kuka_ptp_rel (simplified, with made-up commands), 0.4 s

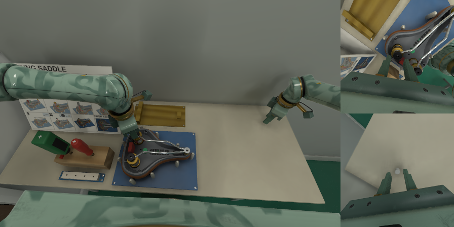R joints 73 47 -100 56 -107 70 -64, 519 -430 25, 0 2 -100, -82 58 1, 33. L joints 84 43 -102 123 99 -93 -130, 357 154 142, 1 -1 -100, -88 -48 0, 34. Torso joints 379. Base. Camera 124 4 615, 56 4 -83, 6 -100 0

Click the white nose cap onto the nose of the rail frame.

R: PTP_REL {A1 -1.97, A2 -2.00, A3 0.60, A4 -3.82, A5 1.17, A6 -1.37, A7 -1.54}
L: PTP_REL {A1 2.56, A2 13.35, A3 0.18, A4 9.29, A5 2.30, A6 -1.36, A7 -3.23}
